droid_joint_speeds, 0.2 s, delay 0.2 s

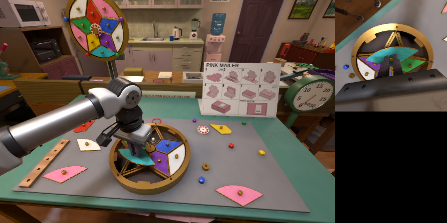R joints -94 111 69 128 61 92 -20, 551 133 963, 0 1 -100, 32 95 1, 11. Torso joints 533. Base. Head 4 35. Camera 258 6 1342, 82 6 -57, 7 -100 0

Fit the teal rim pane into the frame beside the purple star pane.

[-0.01, -0.11, -0.15, 0.22, -0.08, 0.08, -0.85, 1.00, 0.001, 0.000, 0.000, 0.00, 0.00, 0.00]
